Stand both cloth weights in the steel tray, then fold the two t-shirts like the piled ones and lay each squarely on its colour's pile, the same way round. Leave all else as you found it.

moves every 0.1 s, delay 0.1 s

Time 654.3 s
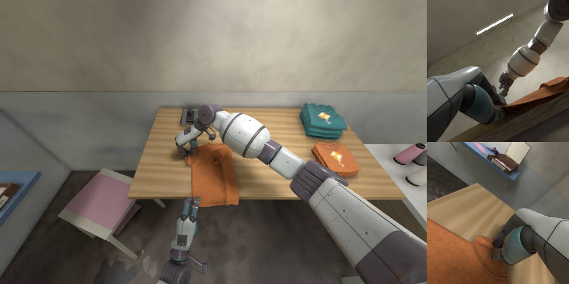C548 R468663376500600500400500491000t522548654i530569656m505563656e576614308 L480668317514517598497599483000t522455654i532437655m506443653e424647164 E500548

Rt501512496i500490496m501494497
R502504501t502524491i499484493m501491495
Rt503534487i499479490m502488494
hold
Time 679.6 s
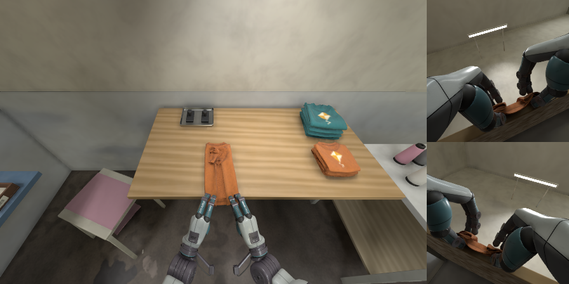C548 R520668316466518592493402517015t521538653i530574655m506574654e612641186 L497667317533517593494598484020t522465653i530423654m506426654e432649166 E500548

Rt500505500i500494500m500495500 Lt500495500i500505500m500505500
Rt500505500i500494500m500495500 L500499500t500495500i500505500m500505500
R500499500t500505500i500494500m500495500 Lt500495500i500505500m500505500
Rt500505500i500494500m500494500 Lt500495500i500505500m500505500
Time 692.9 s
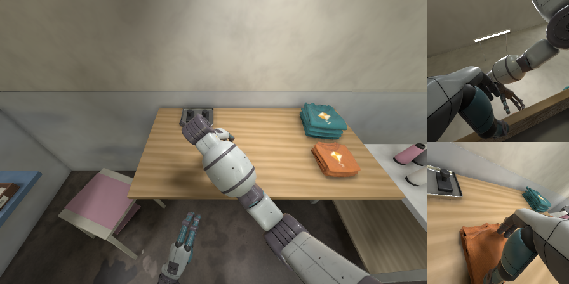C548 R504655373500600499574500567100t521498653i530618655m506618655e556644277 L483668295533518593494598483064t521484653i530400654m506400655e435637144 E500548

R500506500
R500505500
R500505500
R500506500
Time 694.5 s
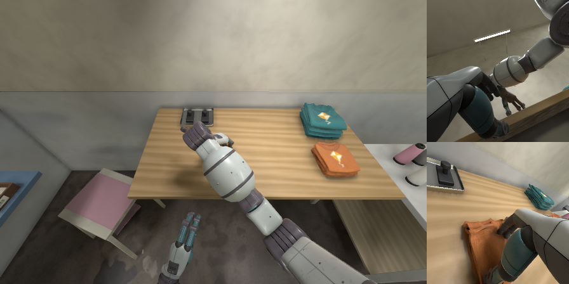C548 R504662374501600500574500567094t521502653i530616655m505616654e556645274 L483668295533518593494598483064t521484653i530400654m506400655e435637144 E500548

R500500500m500499500
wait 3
R500501500500499500500
R500501500500495501500
R500501500500491501500
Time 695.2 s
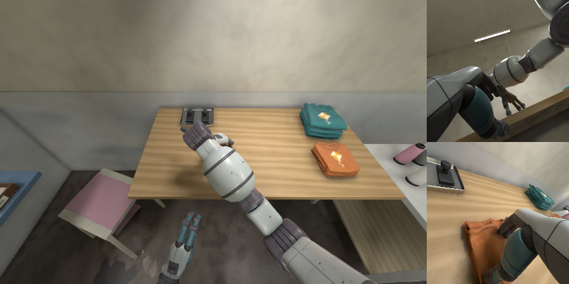C548 R504662374501600500573500568093t521502653i530615655m505616654e557646274 L483668295533518593494598483064t521484653i530400654m506400655e435637144 E500548

R500501500501489501500
R500502500500489501500
R500502500500489500500t499500500
R500502500500489500500
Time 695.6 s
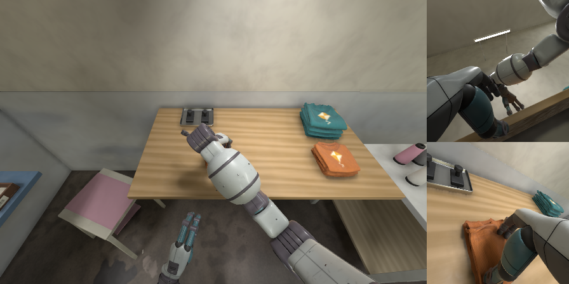C548 R504662374500600500563500578093t522502653i530615655m505615654e561646273 L483668295533518593494598483064t521484653i530400654m506400655e435637144 E500548

R500502500500488501500
R500502500500488501500
R500502500500488501500
R500501500500488501500
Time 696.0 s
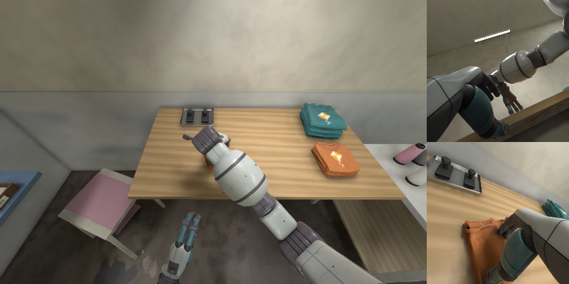C548 R504662374500600500547500588093t522502653i530615655m505615654e569646271 L483668295533518593494598483064t521484653i530400654m506400655e435637144 E500548

R500502500500487501500
R499502500499486500500
R500502500499486500500
R500501500500486501500
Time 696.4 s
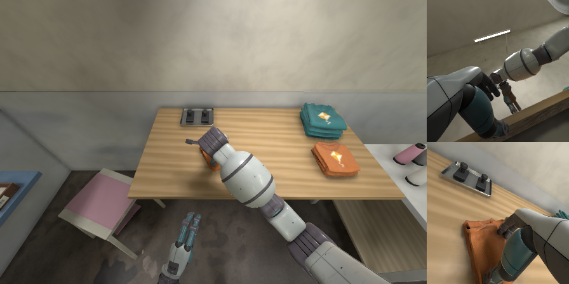C548 R504662374500600500532500595093t522502653i530615655m505615654e574645271 L483668295533518593494598483064t521484653i530400654m506400655e435637144 E500548

R501502500500486501500
R500502500500486501500
R500501500500485501500
R500502500499485501500
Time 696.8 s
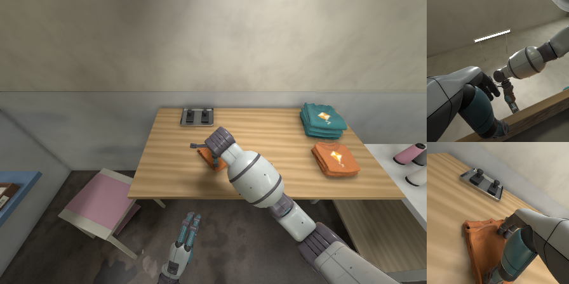C548 R504662374500600501509499600093t522502653i530615655m505615654e582643271 L483668295533518593494598483064t521484653i530400654m506400655e435637144 E500548

R500502501499484501500
R500502500500484501500
R500502498500484501500
R500502496499483501500
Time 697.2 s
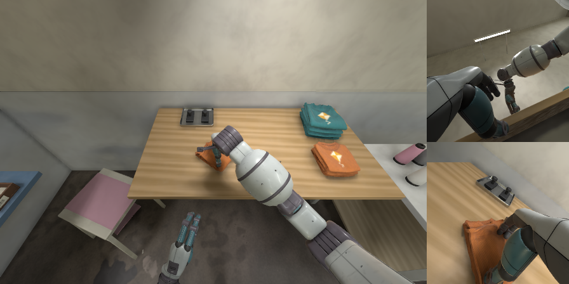C548 R504662373500600501485499599093t522502653i530615655m505615654e590640271 L483668295533518593494598483064t521484653i530400654m506400655e435637144 E500548

R501502495499483500500
R501502494499483500500
R501502492499482501500
R500502491499482501500
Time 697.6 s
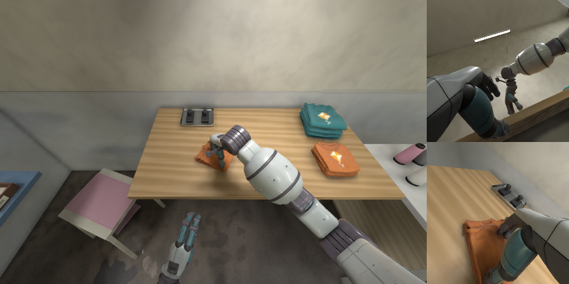C548 R504662372501600501464500593093t522502654i530615655m505615654e595638272 L483668295533518593494598483064t521484653i530400654m506400655e435637144 E500548

R501502491499482501500
R500502490499482501500
R501502489499482500500
R501502488499482500500
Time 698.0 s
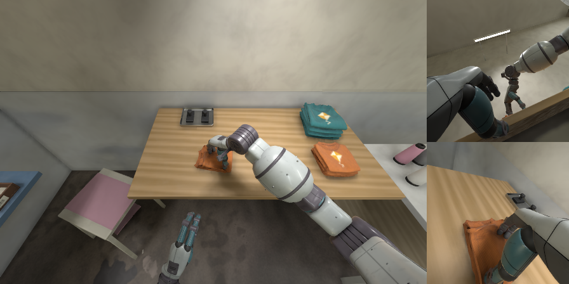C548 R504662367500600501438499579092t521502654i530615655m505615654e605633273 L483668295533518593494598483064t521484653i530400654m506400655e435637144 E500548

R501502488499482501500
R501503487499482501500
R501502487499482500500
R501502487499482500500
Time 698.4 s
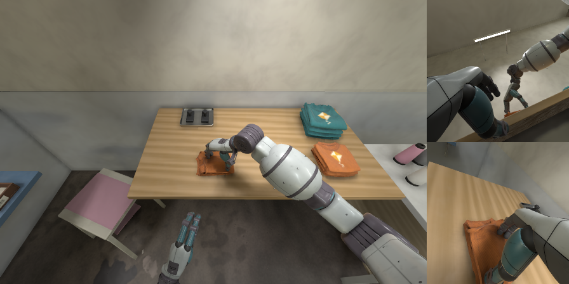C548 R504662362500600501420499559092t521502654i530615655m505615654e611628274 L483668295533518593494598483064t521484653i530400654m506400655e435637144 E500548

R501502487499482500500
R501502487499482500500
R501502487498482500500
R501502487498483500500
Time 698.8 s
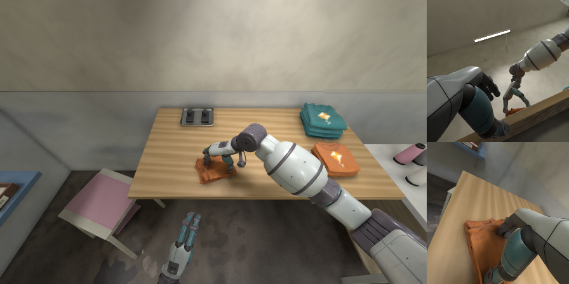C548 R505662356500600501407499536092t521502653i530615655m505615654e614625276 L483668295533518593494598483064t521484653i530400654m506400655e435637144 E500548

R500502487499483500500
R500502488499484500500
R501502493499491500500
R500502497499497500500
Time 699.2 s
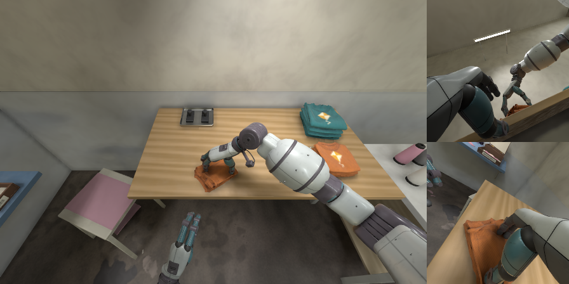C548 R505662352499600501401499515092t521502653i530615655m505615654e615623277 L483668295533518593494598483064t521484653i530400654m506400655e435637144 E500548

R500502499
hold
hold
R500502499499498499500
R500502495499493499500
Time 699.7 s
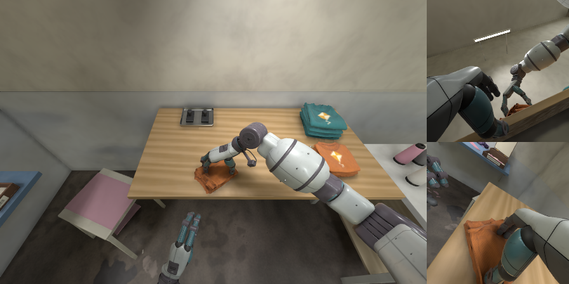C548 R505662351499600501401499513092t521502653i530615655m505615654e615622278 L483668295533518593494598483064t521484653i530400654m506400655e435637144 E500548

R501502492499488499500
R501502491499485499500
R501502491499485499500
R500502491499485499500
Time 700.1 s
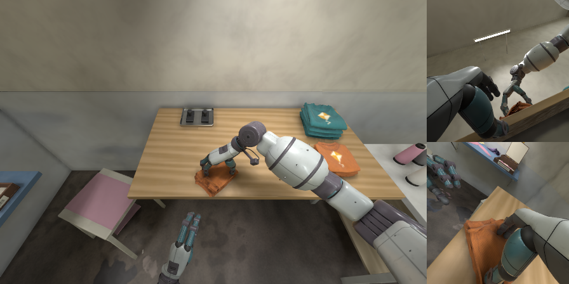C548 R505662348500600500400500497092t521502653i530615655m505615654e615621280 L483668295533518593494598483064t521484653i530400654m506400655e435637144 E500548

R500502490499485499500
R500502491499485500500
R501502491499486500500
R501502491499486499500
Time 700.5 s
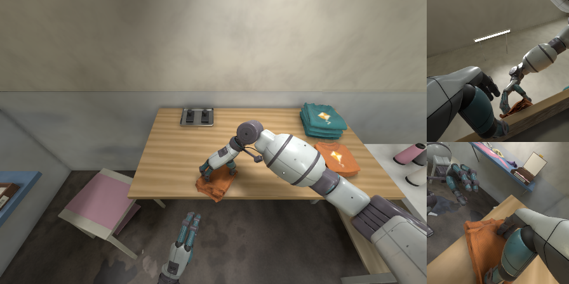C548 R505662345500600500403500476092t521502653i530615655m505615654e614620282 L483668295533518593494598483064t521484653i530400654m506400655e435637144 E500548

R500502491499486499500
R500502492499487499500
R500502493499488499500
R500502492499488500500
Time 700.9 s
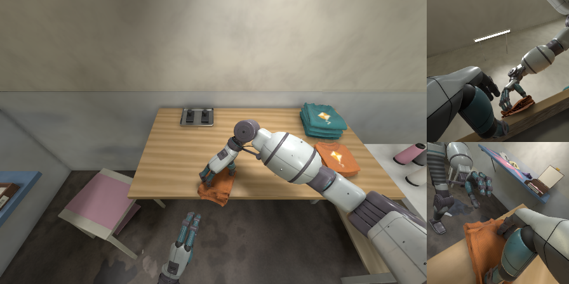C548 R506662341500600500411500455093t521502653i530615655m505615654e612618286 L483668295533518593494598483064t521484653i530400654m506400655e435637144 E500548

R500502492500488500500
R501502493500489499500
R500502494499490499500
R500502494499490499500
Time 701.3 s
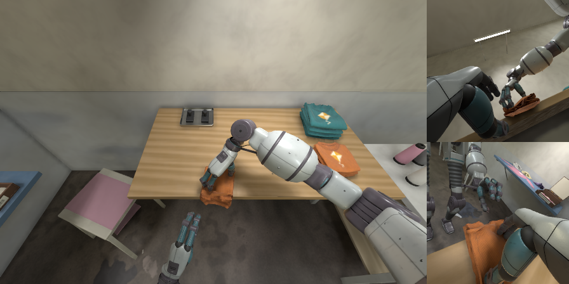C548 R506662338500600500418500443093t521501653i530615655m505615654e611618287 L483668295533518593494598483064t521484653i530400654m506400655e435637144 E500548

R500502494500491499500
R500502495500492499500
R500502495499493500500
hold
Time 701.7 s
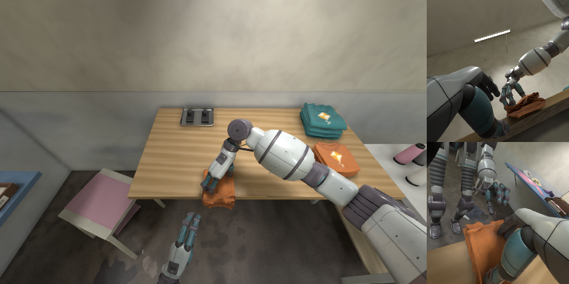C548 R506662336500600500427500431093t521501653i530615655m505614654e609617289 L483668295533518593494598483064t521484653i530400654m506400655e435637144 E500548

R500502499500498499500
hold
hold
hold
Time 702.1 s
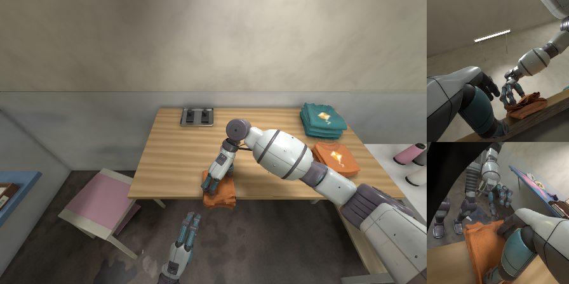C548 R506662335500600500429500430093t521501653i530615655m505614654e608617290 L483668295533518593494598483064t521484653i530400654m506400655e435637144 E500548

hold
Re506490506
Re512478513
Re513472515
Re512471515
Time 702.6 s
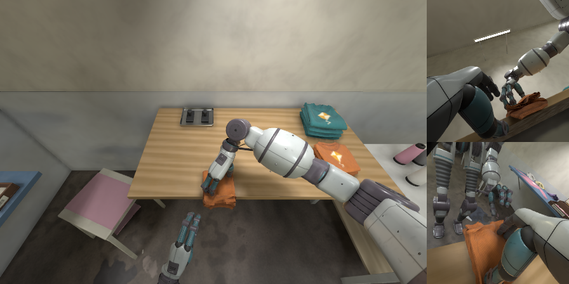C548 R506662335500600500429500429093t521501653i530615655m505614654e612609294 L483668295533518593494598483064t521484653i530400654m506400655e435637144 E500548

Re511471515
Re509472515
Re508471515
Re506470515
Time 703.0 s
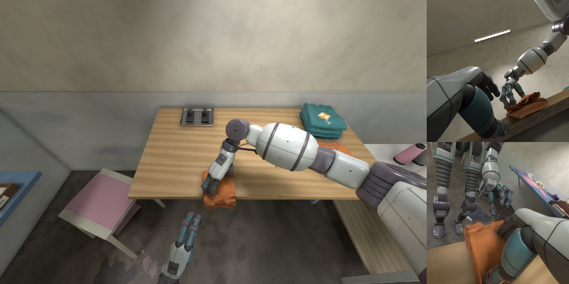C548 R506662335501600500429500429093t521501653i530615655m505614654e615600299 L483668295533518593494598483064t521484653i530400654m506400655e435637144 E500548

Re504470514
Re503471514
Re502471514
Re501471514
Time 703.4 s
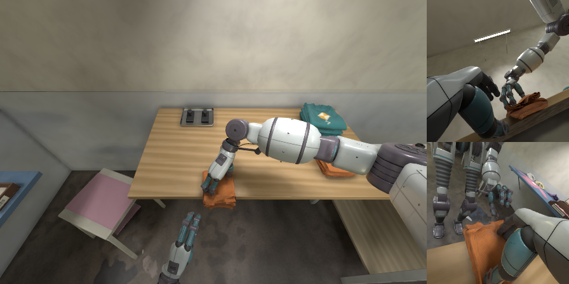C548 R506663335500600500429500429093t521501653i530615655m505614654e617584307 L483668295533518593494598483064t521484653i530400654m506400655e435637144 E500548

Re499470514
Re497471513
Re496470513
Re494470513
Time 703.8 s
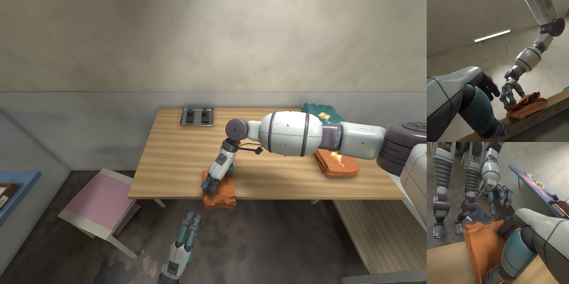C548 R506662335500600500429500429093t521501653i530615655m505614654e616572312 L483668295533518593494598483064t521484653i530400654m506400655e435637144 E500548

Re493471512
R500501501500500500500e492471512
Re490472512
Re489472512
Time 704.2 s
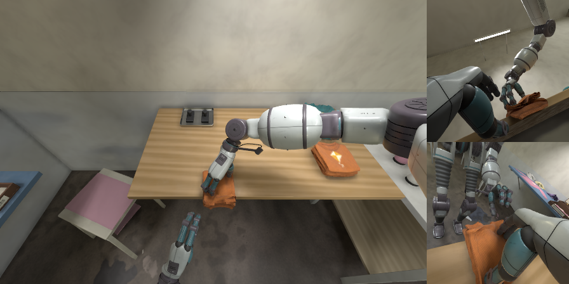C548 R506663335500600499429500430093t521501653i530615655m505614654e613559317 L483668295533518593494598483064t521484653i530400654m506400655e435637144 E500548

Re488472511
Re486473511
Re485472510
Re484474510
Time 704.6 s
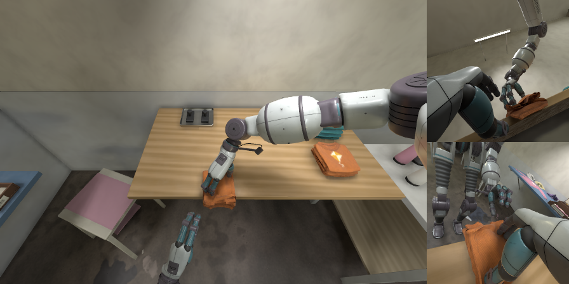C548 R506662335500600500429500430093t521501653i530615655m505615654e610550321 L483668295533518593494598483064t521484653i530400654m506400655e435637144 E500548

Re484474509
Re482475509
Re481475508
Re480477508
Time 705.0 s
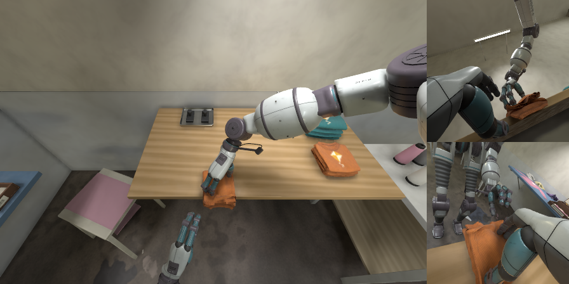C548 R506662335500600499429500430093t521501653i530615655m505615654e601537325 L483668295533518593494598483064t521484653i530400654m506400655e435637144 E500548

Re480478507
R500495500t500507500i500496500m500498500 Lt500503500i500498500m500498500
R500484500t501517501i500490501m500494500 Lt500506500i500494500m500494500e494500502
R502476500499503500500t501527500i499483501m500490500e518493492 Lt500508500i500492500m500492500e489501503
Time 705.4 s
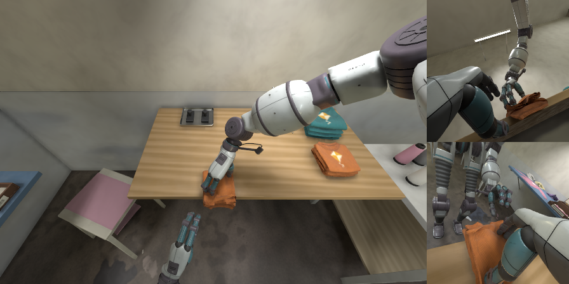C548 R506661335500600500429500429091t521502653i530614655m505614654e597530327 L483668295533518593494598483064t521484653i530400654m506400655e435637144 E500548

R503471499499509502500t501528497i499482499m500488499e534501485 Le489501503
R509474497498514503500t501519497i500486498m500489499e543505479
R514479497498515503500t499481500i501510499m500503500e545506476
R510489498499510502500
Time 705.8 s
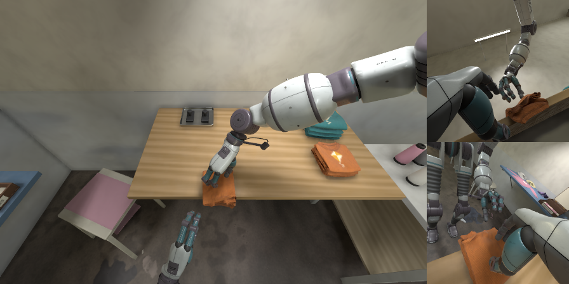C548 R508650334498600498421497439044t522533652i529593654m506601653e609529321 L483668295533518593494598483079t521492653i530392654m506392654e431637145 E500548

Rt499478501
Ri500504500
hold
hold
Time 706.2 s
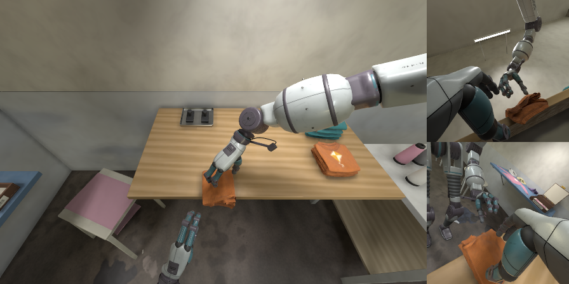C548 R510648334496600497416496446079t521508653i530608654m505608654e616530317 L483668295533518593494598483080t521492653i530392654m506392654e431637145 E500548

hold
R505497498499504501500e514506492 Le496500501
R510494497499509503500e528512482 Le492500502
R516491495499513505500e539515473 Le490500503
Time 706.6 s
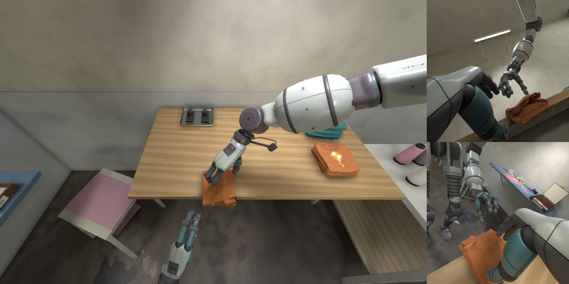C548 R511647334496600497415495448079t521508653i530608654m505608654e618531316 L483668295533518593494598483080t521492653i530392654m506392654e431637145 E500548

R519489492498515506500e543516466 Le490500503
R519491491498517506500e543518463 Le490500503
R518494492498517507500e541519461 Le491500503
R517495491499516508500e538517460 Le491501503
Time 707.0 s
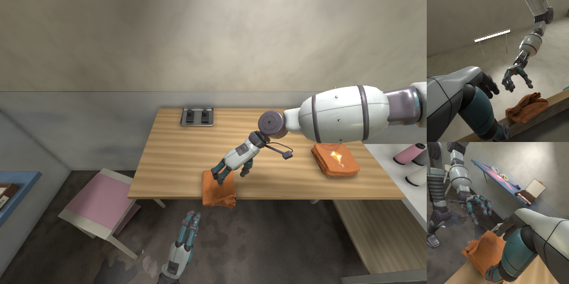C548 R518643331486599496405486471079t521508653i530608654m505608654e639539298 L482668295533518593494598483080t521492653i530392654m506392654e425637147 E500548

R517496491500516509500e534515459 L500500500
R516498489500516510500e532515457 Le495500502
R516498489501515510500 L501499500
R515499488501515510500
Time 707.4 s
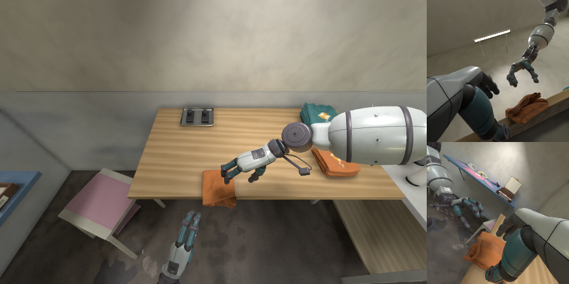C548 R525641327472596501404473494079t521508653i530608654m505608654e654545280 L483668295533518593494598483080t521492653i530392654m506392654e423637148 E500548

R514498489501515510500 L502500500
R512499488500515510500
R510500488500515510500
R507500490501513508500 L501500501
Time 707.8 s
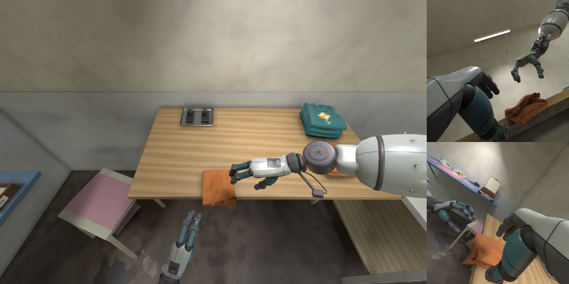C548 R530640323461592508409461513079t521508653i530608654m505608654e661551265 L483668295533518593494598483080t521492653i530392654m506392654e423637148 E500548

R505500492501510507500
R502500493501509506500
R502502493501508505500 L500501500
R500501495502505504500 L501501500
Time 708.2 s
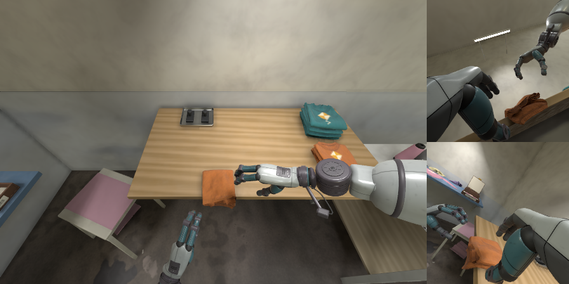C548 R532640319454587516417451527079t521508653i530608654m505608654e666558251 L483668295533518593494598483080t521492653i530392654m506392654e423637148 E500548

R500501496502503503500 L501500500
R501501497502503502500
R501501497502503502500
R499500496502502502500
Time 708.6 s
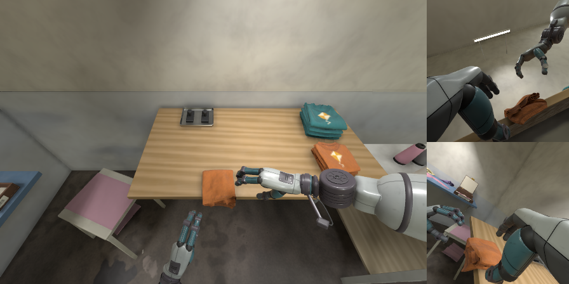C548 R533640317451584522422446532079t521508653i530608654m505608654e667564242 L484668295533518593494598483080t521492653i530392654m506392654e424638148 E500548

R498500496502502503500
R499501497502503503500 L501500500
R501502497501503502500
R501501497502503502500
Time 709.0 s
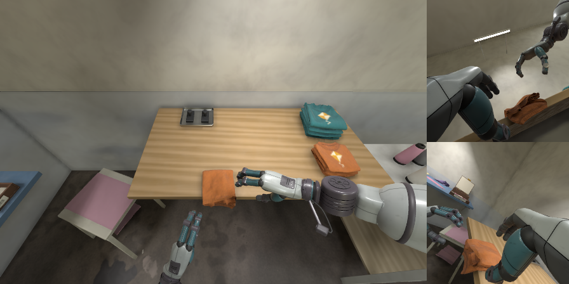C548 R532640316449582526425443533079t521508653i530608654m505608654e668568237 L484668295533518593494598483080t521492653i530392654m506392654e424638148 E500548

R499501497502503502500
R499502495502503503500
R500501496502503503500
R502502496502504502500
